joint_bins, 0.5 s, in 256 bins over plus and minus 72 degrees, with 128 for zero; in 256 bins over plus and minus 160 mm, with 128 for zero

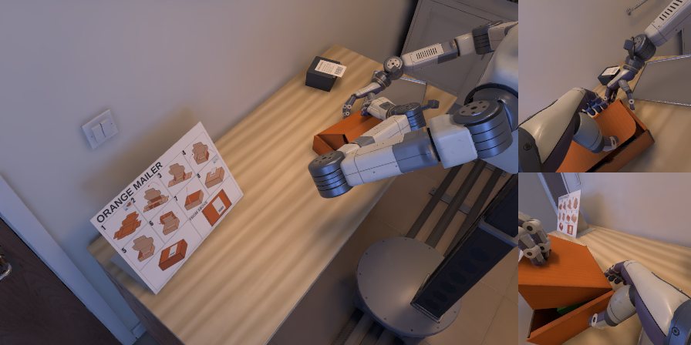R joints 36 48 -71 87 124 -33 -27, 455 -106 60, -38 62 -68, 83 55 4, 82, tips 15 -1 125, 21 96 125, 4 95 126, -12 96 122, -27 96 107. L joints 52 31 -99 132 -4 -76 87, 364 -37 157, 17 -25 -95, -88 40 -26, 57, tips 16 -11 124, 21 -83 125, 4 -83 125, -13 -84 121, -28 -85 109. Torso joints 846. Base. Camera 52 971 1103, 40 -48 -78, -77 -64 0

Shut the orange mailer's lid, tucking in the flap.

128 128 128 128 128 128 128 214 128 128 128 128 127 128 128 128 128 128 128 128 128 128 128 118 130 120 121 92 135 133 105 128 128 128 128 130 128 128 131 128 128 134 128 128 134 128 128 128 128 128
